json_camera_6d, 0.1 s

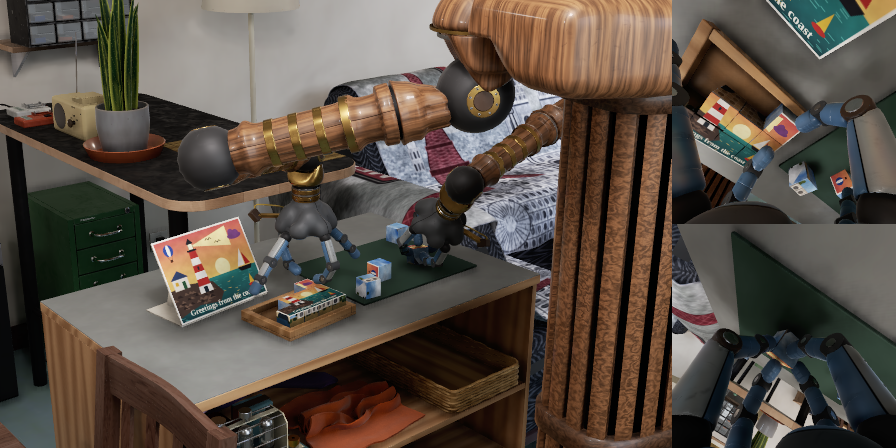R 201 59 2298, -25 50 83, -92 13 -36, 38, tips 0 -29 179, 18 0 173, 0 29 179, -19 0 174. L -62 117 2101, 0 94 33, -69 -24 68, 46, tips 0 33 163, 146 0 158, 0 -33 163, -146 0 158. Base. Camera 857, 0 -95 -33
{"right": {"position": [0.201, 0.059, 2.298], "rotation": [0.286, 0.857, -0.430, -0.925, 0.128, -0.359], "gripper": 0.038, "thumb": [0.000, -0.029, 0.179], "index": [0.018, 0.000, 0.173], "middle": [0.000, 0.029, 0.179], "ring": [-0.019, 0.000, 0.174]}, "left": {"position": [-0.062, 0.117, 2.101], "rotation": [-0.721, 0.234, -0.653, -0.693, -0.237, 0.680], "gripper": 0.046, "thumb": [0.000, 0.033, 0.163], "index": [0.146, 0.000, 0.158], "middle": [0.000, -0.033, 0.163], "ring": [-0.146, 0.000, 0.158]}, "base": [0.000, 0.000, 0.000]}

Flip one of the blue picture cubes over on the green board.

{"right": {"position": [0.201, 0.059, 2.298], "rotation": [0.283, 0.857, -0.430, -0.926, 0.127, -0.356], "gripper": 0.041, "thumb": [0.000, -0.031, 0.178], "index": [0.020, 0.000, 0.173], "middle": [0.000, 0.031, 0.178], "ring": [-0.021, 0.000, 0.174]}, "left": {"position": [-0.062, 0.116, 2.101], "rotation": [-0.721, 0.234, -0.653, -0.693, -0.237, 0.681], "gripper": 0.047, "thumb": [0.000, 0.033, 0.163], "index": [0.146, 0.000, 0.158], "middle": [0.000, -0.033, 0.163], "ring": [-0.146, 0.000, 0.157]}, "base": [0.000, 0.000, 0.000]}
